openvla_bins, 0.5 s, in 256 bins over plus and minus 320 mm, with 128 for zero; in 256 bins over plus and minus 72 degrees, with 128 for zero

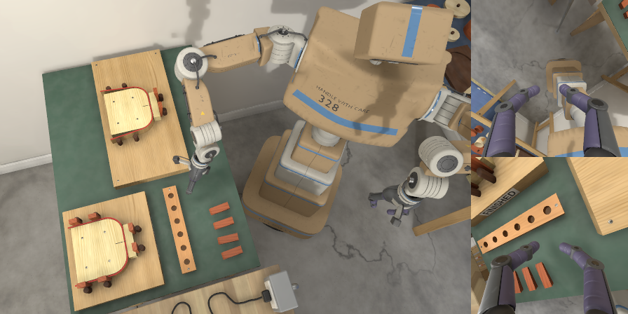R -163 103 1289, -31 58 75, 15 -75 65, 32, tips 0 -25 146, 0 24 146. L 430 149 1045, -6 38 92, -92 -39 10, 32, tips 0 24 146, 0 -24 147. Base. Camera 1327, 6 -38 -92

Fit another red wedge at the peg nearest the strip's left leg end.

172 149 133 149 82 108 65 128 128 128 128 128 128 128 128 128 128 128 128 65 128 128 128 128 128 128 128 128 128
